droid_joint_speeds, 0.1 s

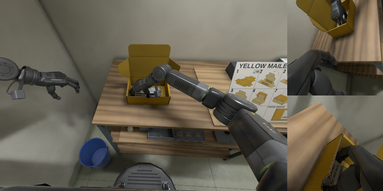R joints 63 17 -72 73 80 -58 -44, 510 36 844, 11 -1 -99, 3 100 0, 65, tips 16 8 125, 23 88 126, 7 87 126, -10 43 56, -22 42 51. L joints 107 84 -113 107 108 -49 -42, 419 369 968, 9 6 -99, -58 82 0, 66, tips 15 -6 124, 24 -87 125, 7 -87 126, -10 -40 66, -22 -39 59. Torso joints 316. Base. Head 2 50. Camera 80 5 1401, 62 2 -79, 3 -100 0

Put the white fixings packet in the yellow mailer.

[0.00, 0.00, 0.00, 0.00, 0.00, 0.00, 0.00, 0.48, -0.006, -0.060, 0.001, 0.003, 0.023, -0.006, 0.001, 0.041, 0.004, 0.000, 0.000, 0.000, 0.000, 0.000, 0.000, 0.00, 0.00, 0.00, 0.00, 0.00, 0.00, 0.00, 0.31, 0.000, 0.000, 0.000, 0.000, 0.000, 0.000, 0.000, 0.000, 0.000, 0.000, 0.000, 0.000, 0.000, 0.000, 0.000, 0.000, 0.000, 0.000, 0.00, 0.00, 0.00]
